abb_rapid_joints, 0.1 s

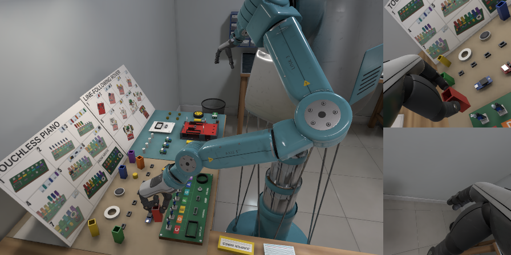R joints 64 36 -78 94 35 -68 64, 542 -165 255, 0 0 -100, 100 0 0, 96, tips 15 -12 123, 21 106 124, 4 106 125. L joints -57 13 43 108 30 -33 23, 59 568 108, -1 1 -100, -64 -77 0, 6, tips 15 -32 124, 16 -64 125, 6 -44 63. Torso joints 494. Base. Camera -376 774 668, 67 -52 -53, -62 -78 -2
T_ROB_R: MoveAbsJ [63.5,36.2,-77.6,94.2,34.8,-67.9,63.6], vmax, fine, tool0;
T_ROB_R: g_MoveTo 96.0;
T_ROB_R: Set_thumb [15.0,-12.0,123.1];
T_ROB_R: Set_index [21.2,105.6,124.3];
T_ROB_R: Set_middle [4.0,106.3,125.3];
T_ROB_L: MoveAbsJ [-57.4,13.5,42.6,107.7,30.4,-33.0,23.4], vmax, fine, tool0;
T_ROB_L: g_MoveTo 6.3;
T_ROB_L: Set_thumb [15.4,-32.4,123.8];
T_ROB_L: Set_index [16.0,-63.6,124.8];
T_ROB_L: Set_middle [6.4,-43.9,63.1];
Set_torso [494.2];
Set_base [0.0,0.0,0.0];

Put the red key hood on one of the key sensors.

T_ROB_R: MoveAbsJ [63.6,36.1,-77.6,94.3,34.8,-68.0,63.6], vmax, fine, tool0;
T_ROB_L: MoveAbsJ [-62.7,13.3,41.5,109.7,39.8,-28.1,12.2], vmax, fine, tool0;
T_ROB_L: g_MoveTo 0.0;
T_ROB_L: Set_thumb [16.1,-41.5,121.3];
T_ROB_L: Set_index [17.0,-55.1,122.4];
T_ROB_L: Set_middle [6.4,-44.8,62.5];
Set_base [0.1,-0.1,0.0];
